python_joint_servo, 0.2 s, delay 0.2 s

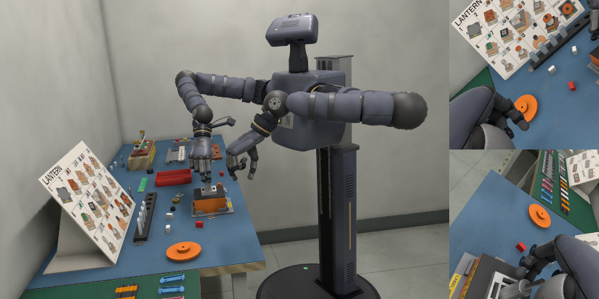R joints 106 26 -112 114 75 -40 37, 457 31 117, 1 -1 -100, 50 86 -1, 27, tips 15 26 124, 24 68 125, 6 68 125, -10 41 63, -21 40 57. L joints 120 83 -111 127 85 -60 22, 450 291 191, 0 0 -100, -91 42 -1, 15, tips 15 -26 125, 15 -68 125, 6 -43 74, -10 -40 66, -21 -39 60. Torso joints 633. Base. Camera 904 1241 555, -38 -89 -26, -91 41 -9
right.servo_j([1.847, 0.459, -1.947, 1.989, 1.300, -0.695, 0.653])
right.gripper.move(0.027)
right.move_thumb(0.015, 0.026, 0.124)
right.move_index(0.024, 0.068, 0.125)
right.move_middle(0.006, 0.068, 0.125)
right.move_ring(-0.010, 0.041, 0.063)
right.move_little(-0.021, 0.040, 0.057)
left.servo_j([2.096, 1.446, -1.940, 2.222, 1.481, -1.041, 0.392])
left.gripper.move(0.015)
left.move_thumb(0.015, -0.026, 0.125)
left.move_index(0.015, -0.068, 0.125)
left.move_middle(0.006, -0.043, 0.074)
left.move_ring(-0.010, -0.040, 0.066)
left.move_little(-0.021, -0.039, 0.060)
torso.move(0.633)
base.move(0.000, 0.000, 0.000)

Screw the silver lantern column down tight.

right.servo_j([1.786, 0.477, -1.889, 1.870, 1.714, -0.667, -0.048])
right.move_ring(-0.010, 0.041, 0.065)
right.move_little(-0.021, 0.040, 0.059)
left.servo_j([2.097, 1.449, -1.939, 2.223, 1.481, -1.041, 0.390])
left.gripper.move(0.014)
left.move_thumb(0.015, -0.026, 0.124)
left.move_index(0.015, -0.067, 0.125)
left.move_ring(-0.010, -0.041, 0.065)
